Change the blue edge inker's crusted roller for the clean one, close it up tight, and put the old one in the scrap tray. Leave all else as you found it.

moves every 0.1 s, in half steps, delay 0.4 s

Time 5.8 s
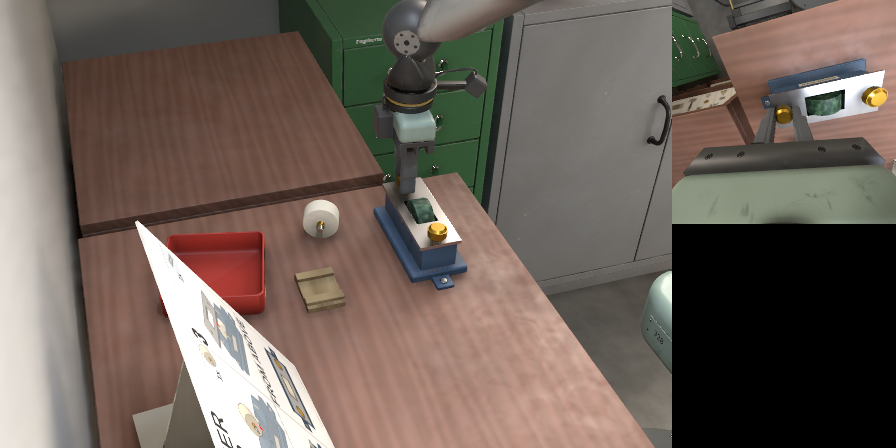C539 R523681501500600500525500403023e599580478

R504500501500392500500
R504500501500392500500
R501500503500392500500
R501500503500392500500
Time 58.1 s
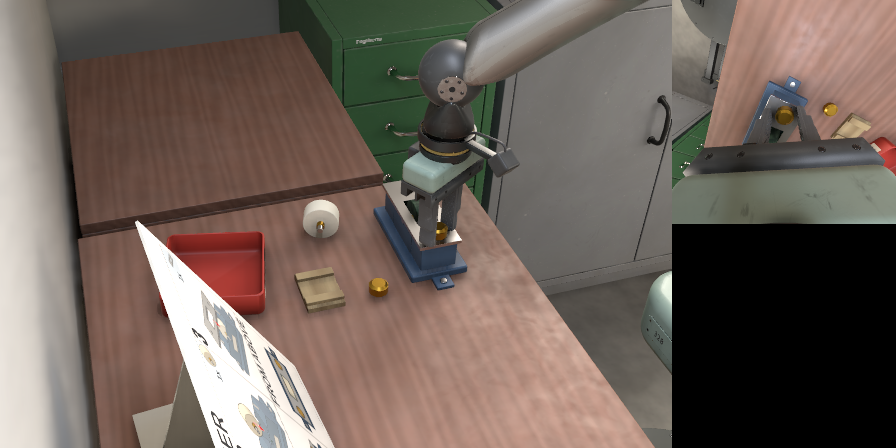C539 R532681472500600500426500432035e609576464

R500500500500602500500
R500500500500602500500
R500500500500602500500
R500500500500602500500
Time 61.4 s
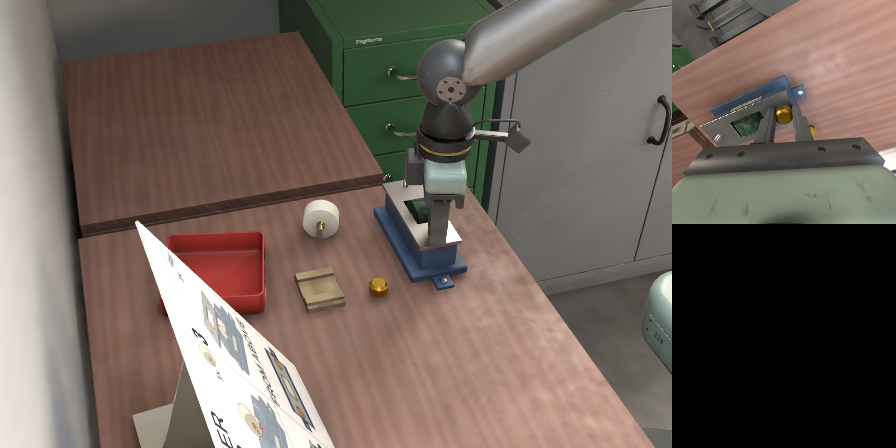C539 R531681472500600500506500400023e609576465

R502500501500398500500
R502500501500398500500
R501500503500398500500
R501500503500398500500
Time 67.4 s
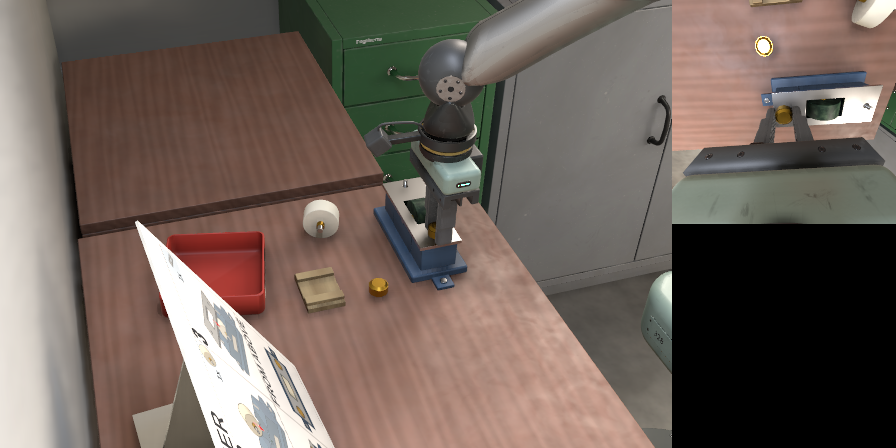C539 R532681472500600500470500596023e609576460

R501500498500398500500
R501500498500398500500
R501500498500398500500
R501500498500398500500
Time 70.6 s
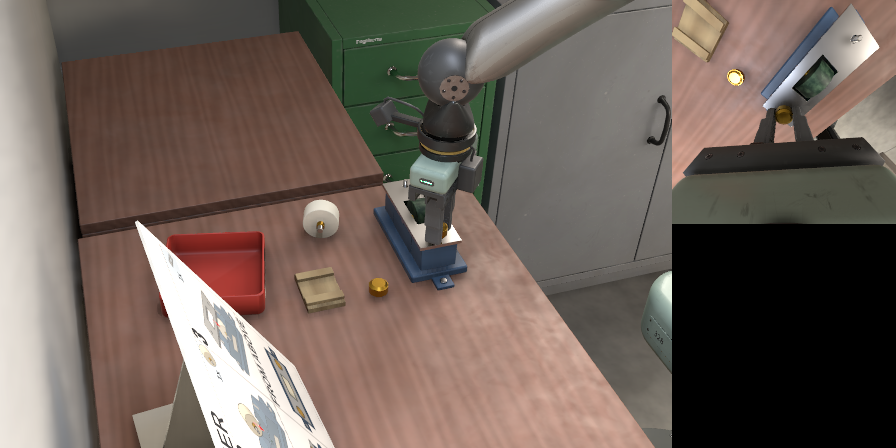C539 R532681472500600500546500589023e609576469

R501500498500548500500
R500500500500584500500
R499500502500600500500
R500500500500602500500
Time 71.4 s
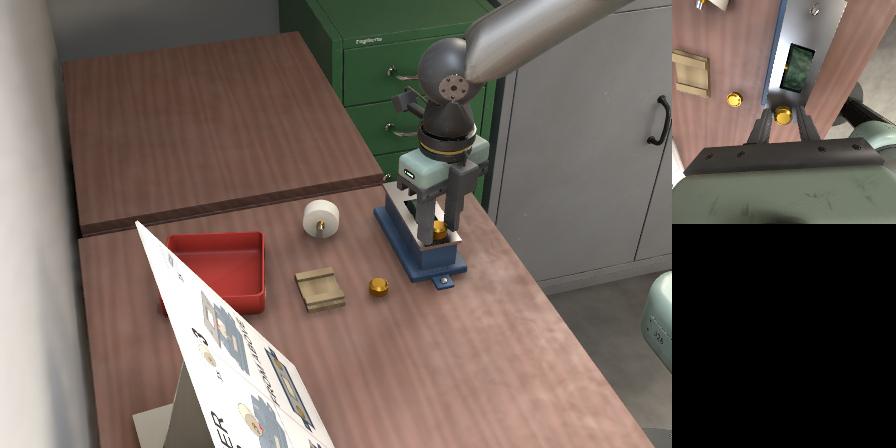C539 R532681472500600500580500560035e609576468

R500500500500602500500
R500500500501602498500
R500500500501602498500
R500500500500602500500
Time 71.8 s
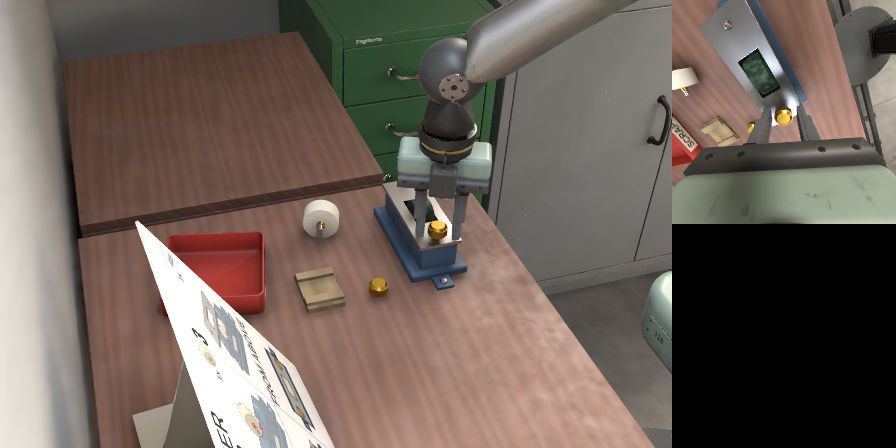C539 R532681472500600500597500476035e610576467

R500500500500602500500
R500500500500602500500
R500500500500602500500
R500500500500602500500
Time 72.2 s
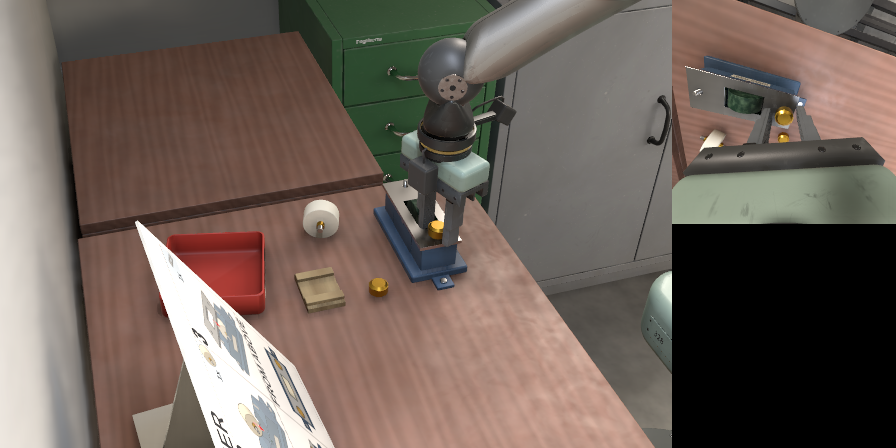C539 R532681472500600500552500415035e609576466

R500500500500602500500
R500500500500602500500
R500500500500602500500
R500500500500602500500
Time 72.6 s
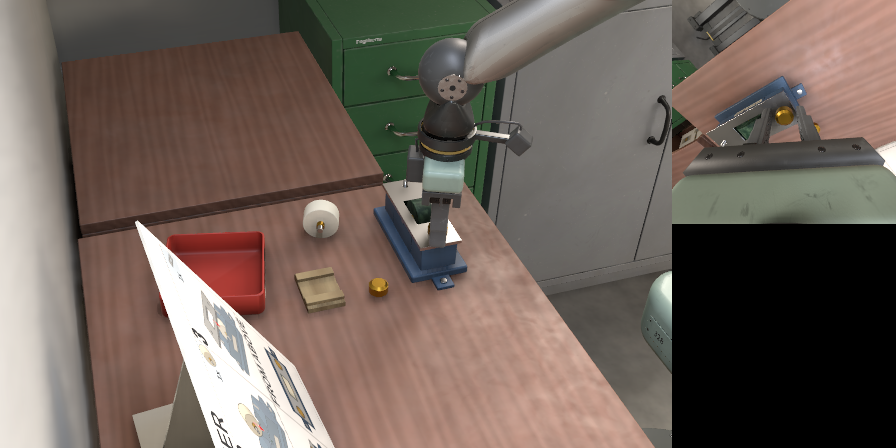C539 R532680472500600500476500403035e609576464

R500500500500602500500
R500500500500602500500
R500500500500602500500
R500500500500592500500
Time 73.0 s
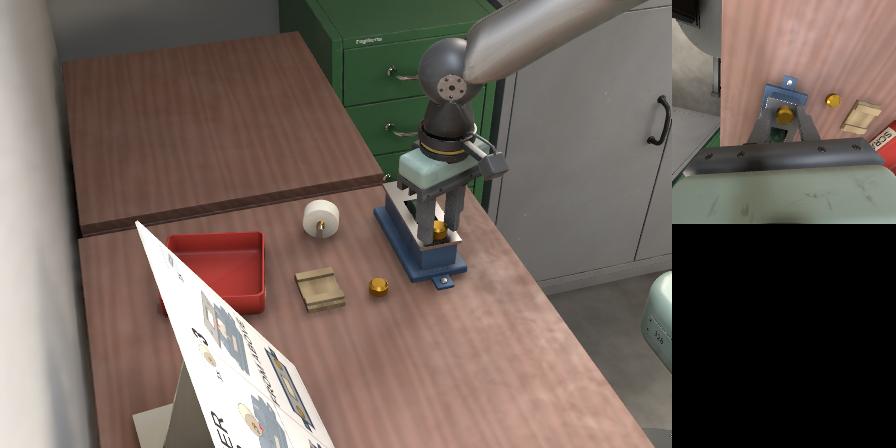C539 R532681472500600500414500448035e609576463

R500500500500554500500
R500500500500518500500
hold
hold
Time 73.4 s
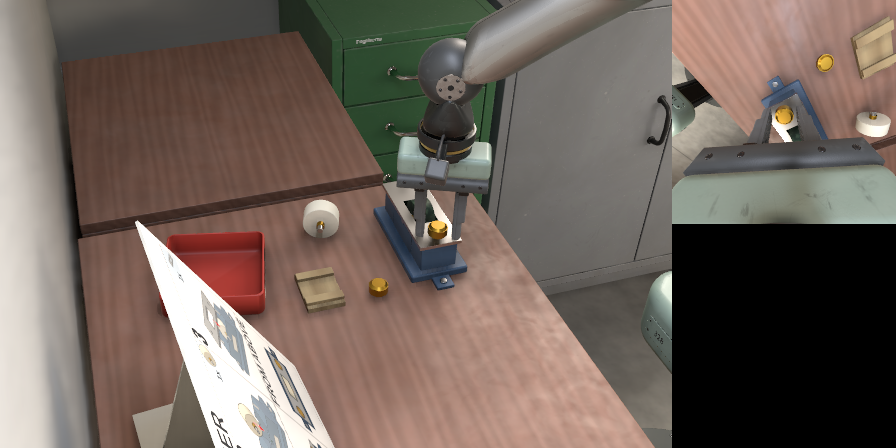C539 R532680472500600500403500524035e609576462

R500500500500498500465
hold
hold
hold
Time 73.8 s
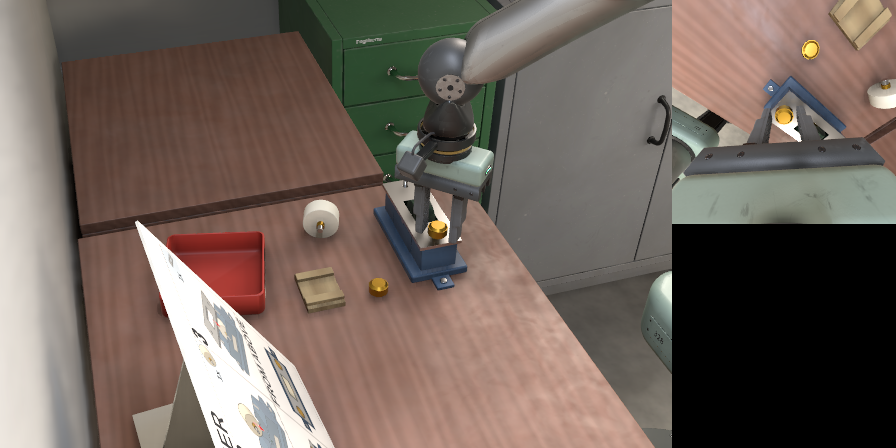C539 R532681472500600500412500547035e609576461

R501500498500490500500
R501500498500450500500
R501498498500412500500
R501498498500396500500
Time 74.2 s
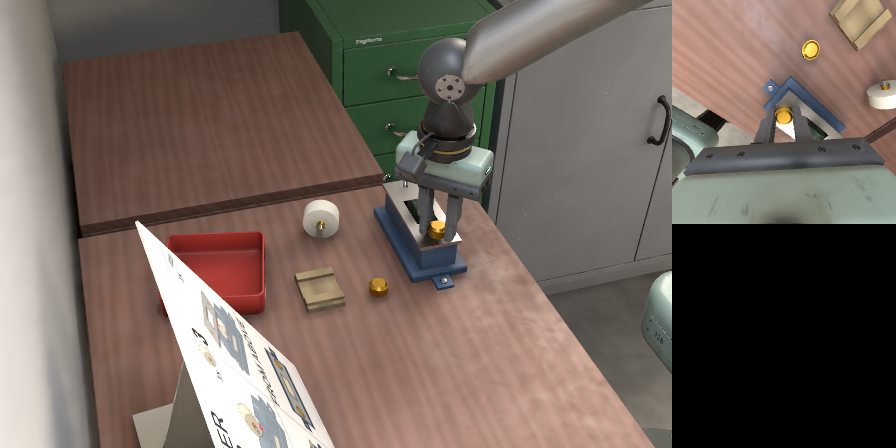C539 R532681472500600500411500546023e609576461

R501498498500394500500
R501498498500394500500
R503498499500392500500
R503496499500392500500
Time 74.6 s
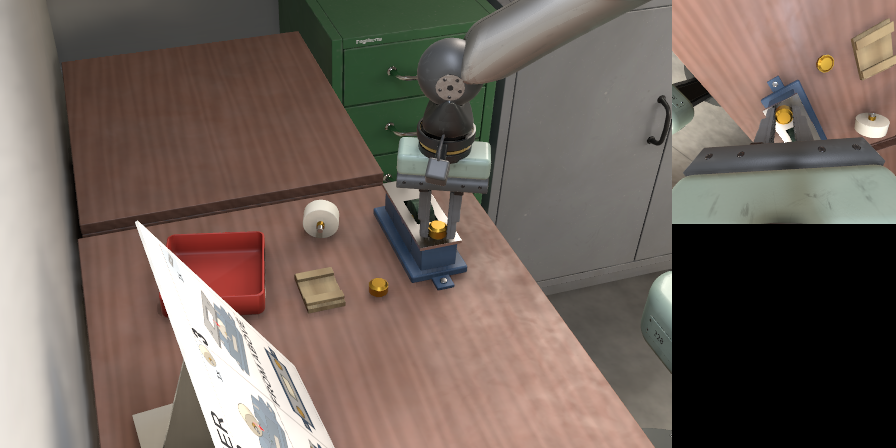C539 R532681472500600500400500503023e609576462

R503496499500392500500
R503496499500392500500
R503496499500392500500
R503496499500392500500
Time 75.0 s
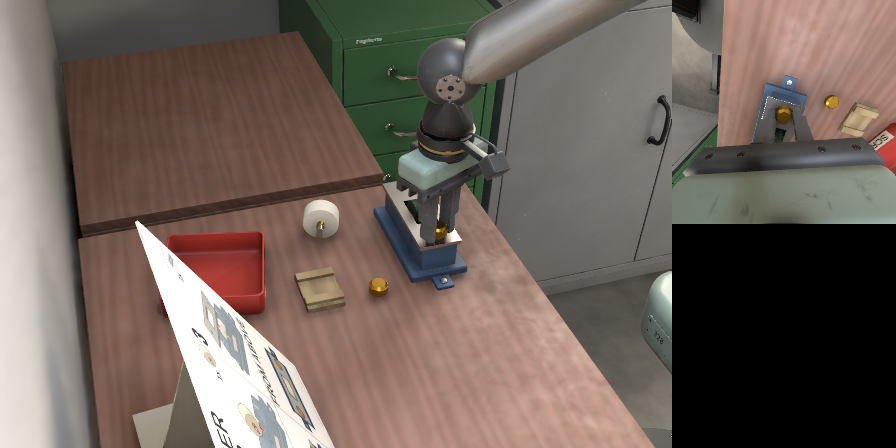C539 R531680472500600500429500429023e609576463

R504494501500394500500
R504494501500394500500
R504494501500392500500
R504494501500392500500
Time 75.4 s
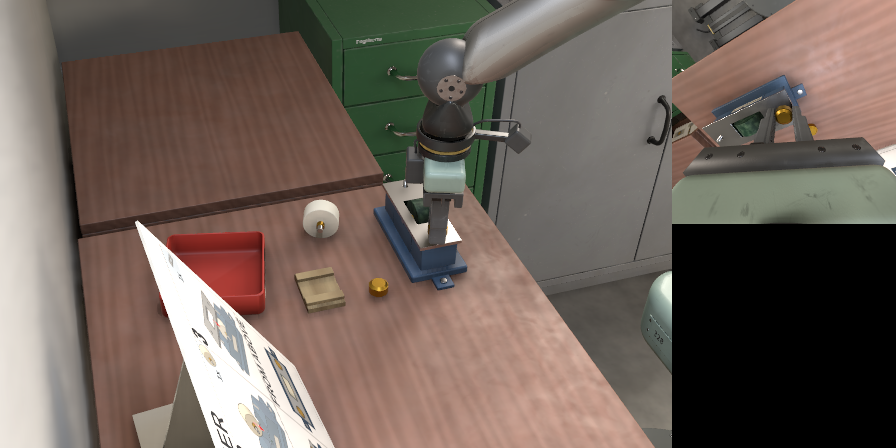C539 R531680472500600500493500400023e609576464

R504494501500392500500
R502492501500394500500
R501492503500394500500
R501492503500392500500
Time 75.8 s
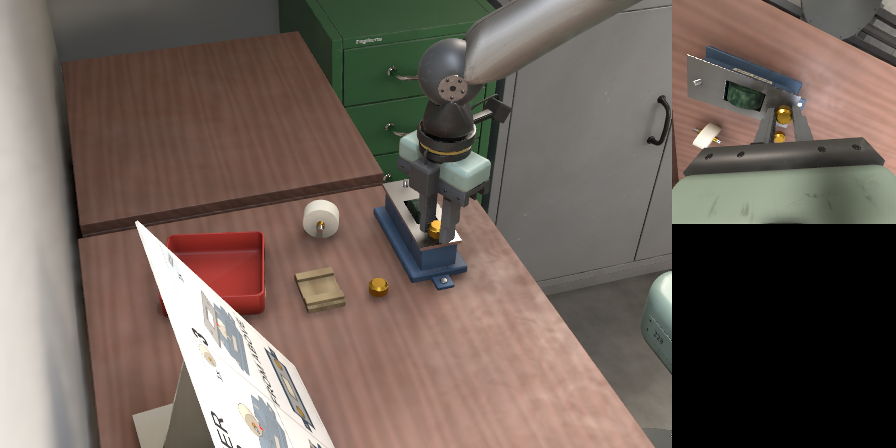C539 R531680472500600500575500434023e609576466

R501494503500392500500
R500498500500394500500
R500498500500404500500
R500500500500444500500
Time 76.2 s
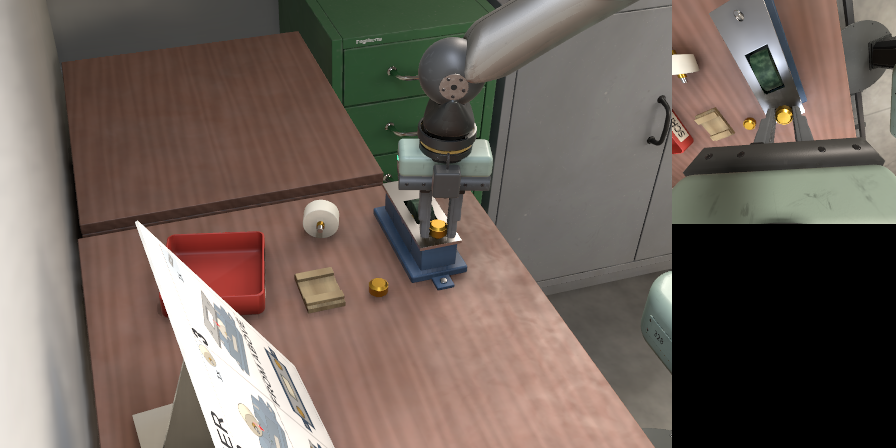C539 R532680472500600500600500509023e610576467

R500500500500482500500
R500500500
hold
R500498500
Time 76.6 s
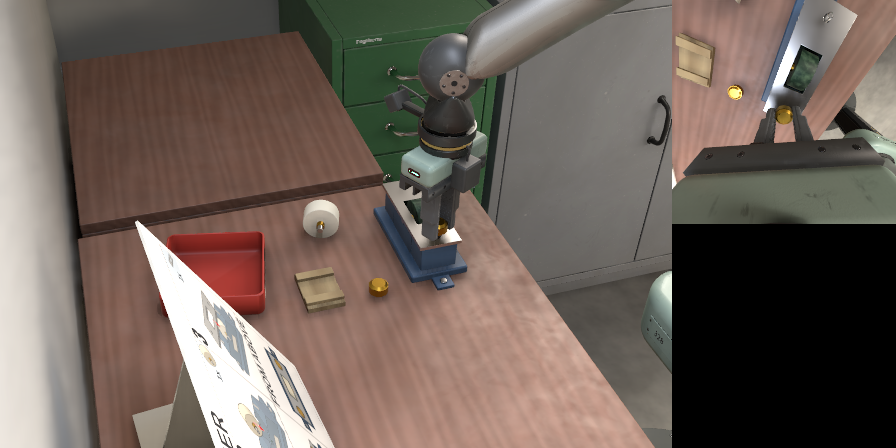C539 R532679472500600500568500573023e610575468

R500490500
R497482501
R482480503500502500500
R463482505
R441488507500504500500e455516517
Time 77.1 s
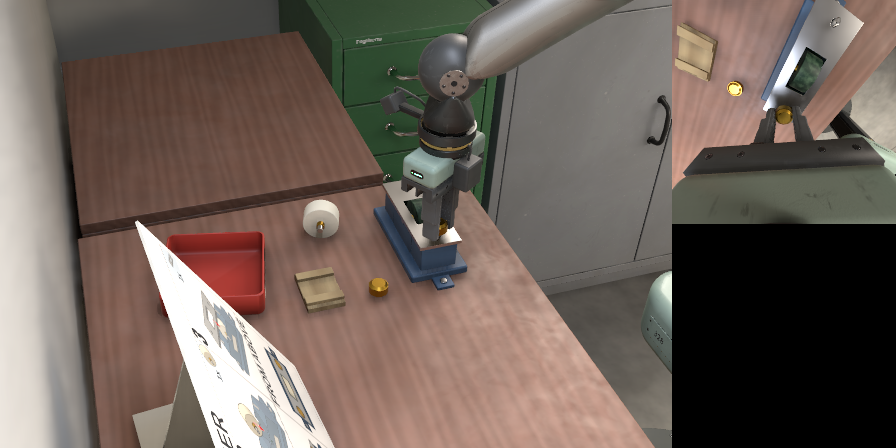C539 R532679472500600500566500575023e610575468

R426498510500506500500
R419512512502508501500
R424528508502508501500
R452554506499508502500
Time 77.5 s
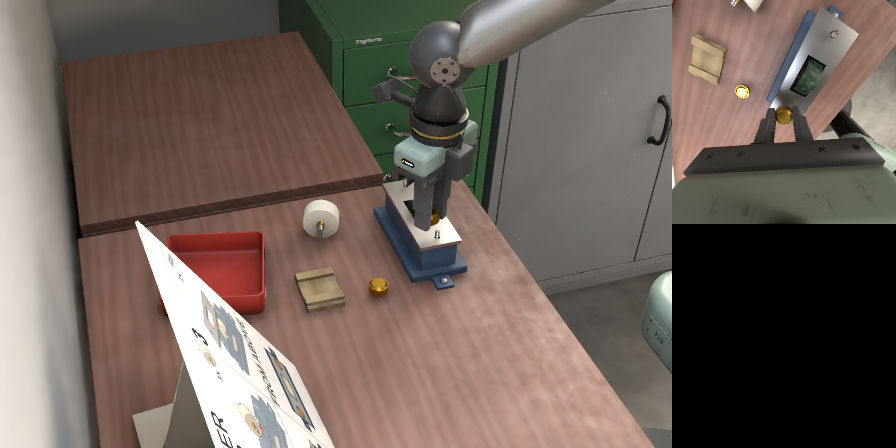C539 R528675473500600500566500575023e608576469

R478574504499508502500
R494570500
R500556500500502500500
R502536501
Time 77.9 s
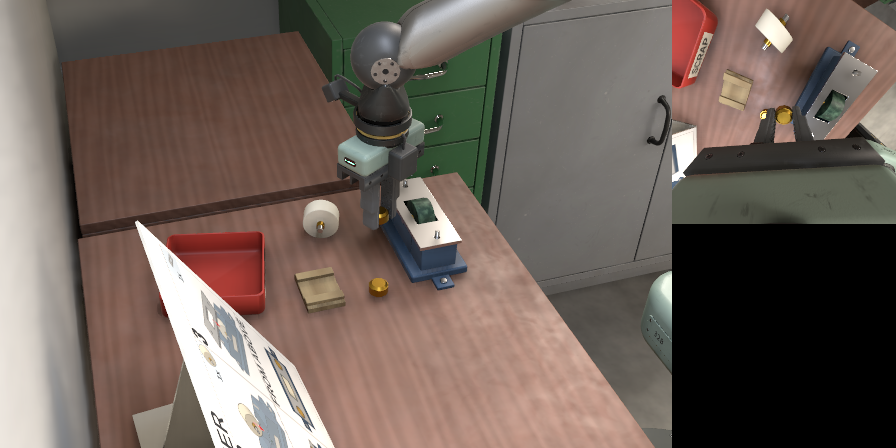C539 R511678474501600500570499571023e593582472

R500522500
R500510500
hold
hold
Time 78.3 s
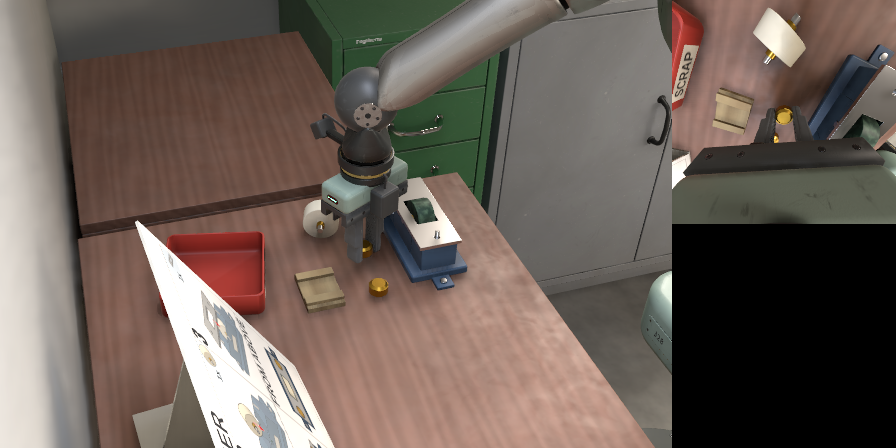C539 R508691475500600500573500569023e585587474

R500502500500500500521
hold
hold
hold
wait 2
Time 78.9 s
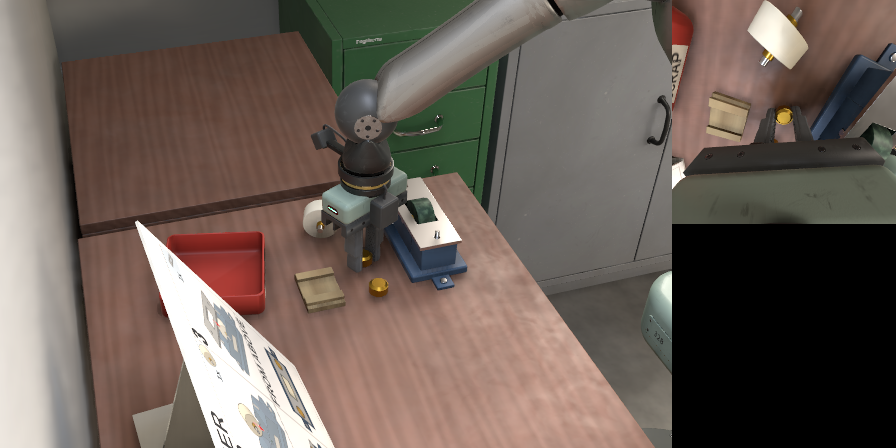C539 R508695475500600500573500568023e584588474

R500494500
R500476500
R500452500502502501532
R502430501506504502500
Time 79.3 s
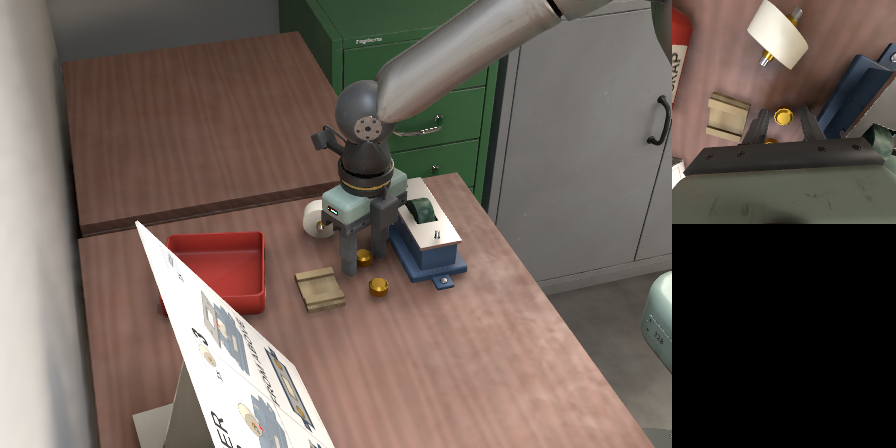C539 R508695475500600500573500568044e584588474

R505418504511508504500
R512420510524518510500
R522434515536528513500
R535452522541530517500
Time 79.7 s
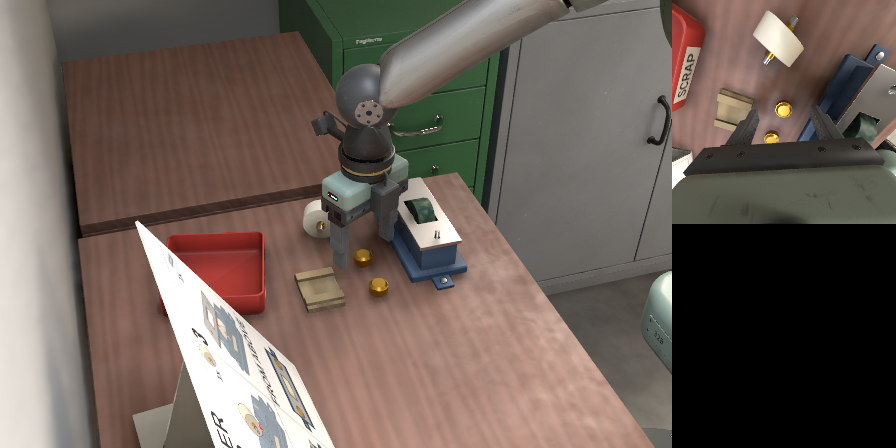C539 R508690475500600500574500568074e587586474

R545472531541530521500
R552488535541528523500
R554500536539526523500
R548508534533522521500
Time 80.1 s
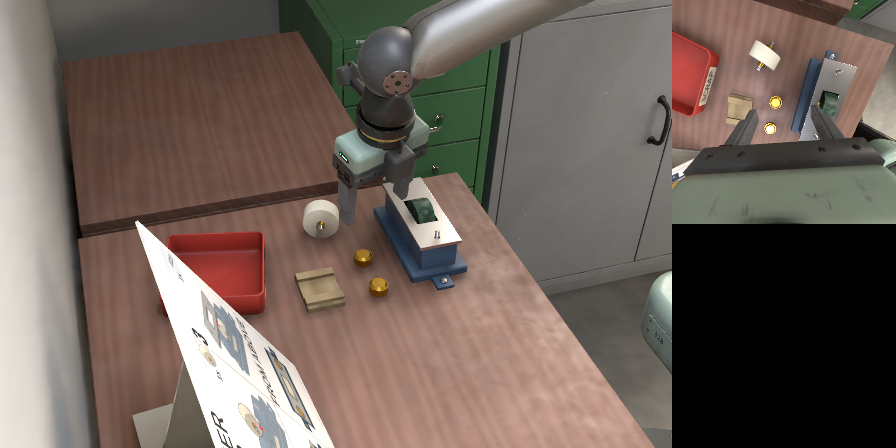C539 R512672478493597522584494554076e597580467

R540512527526518519500
R520510515513510511500
hold
hold
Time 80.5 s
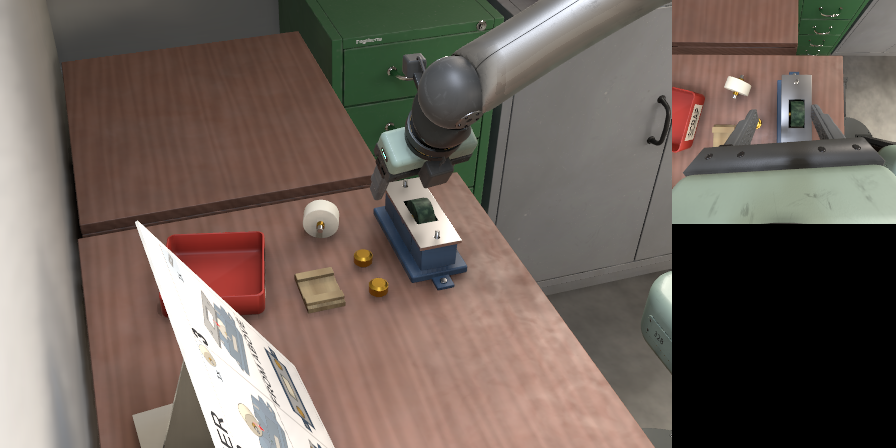C539 R522670484485586549593495536076e609576462

hold
R500516500
R500530500
R500538500
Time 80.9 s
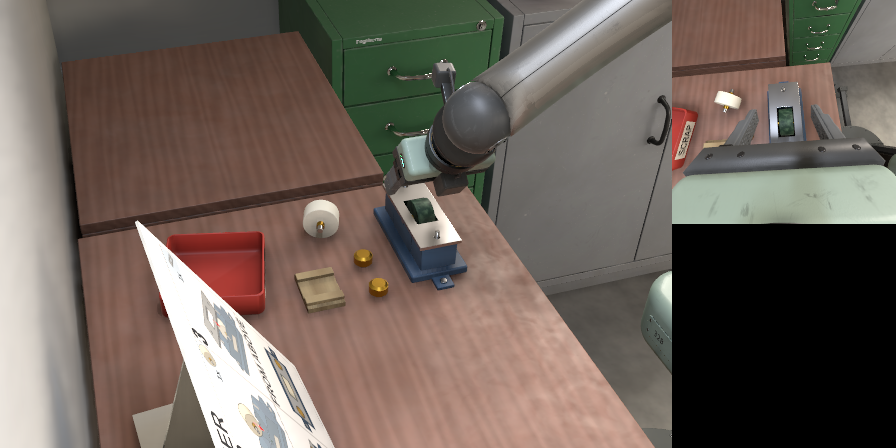C539 R527671488482578560596500528076e612575461

R501538498
R501528498
R500518500
hold
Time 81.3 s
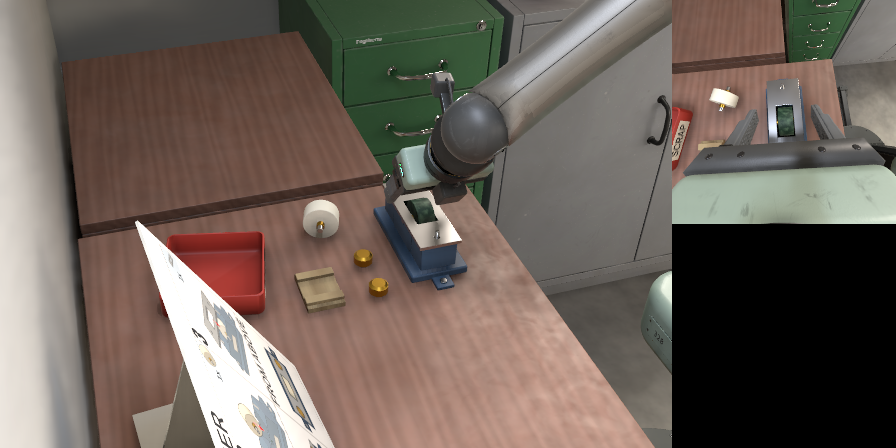C539 R527676488483578560596500528076e610576461

R500502500
hold
hold
R500500500500500500460
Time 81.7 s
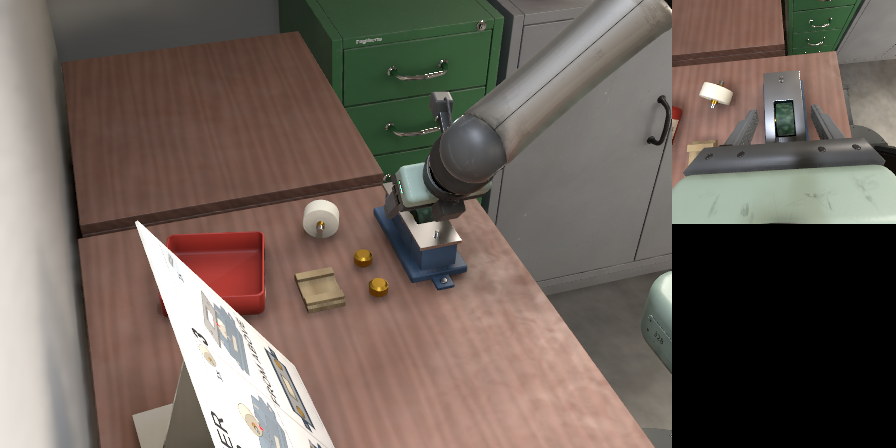C539 R527681488483578560596500528076e606577460

R500500500500500500460
R500500500500500500460
R500500500500500500490
R500498500500500500490
R500492500500500500490
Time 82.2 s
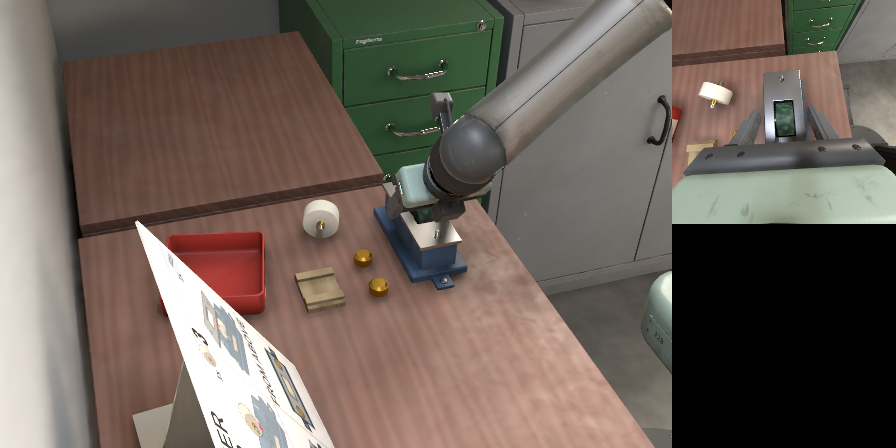C539 R527681488483578560596500528058e606577460

R500482500
R500470500
R500462500
R500474500
hold
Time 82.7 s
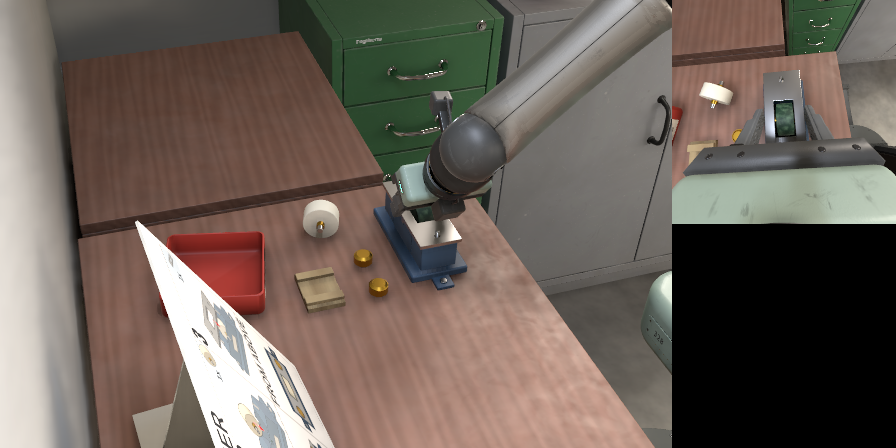C539 R527680488483579559596500528058e606577460

hold
hold
R501486484500498500500
R501478463500494500500
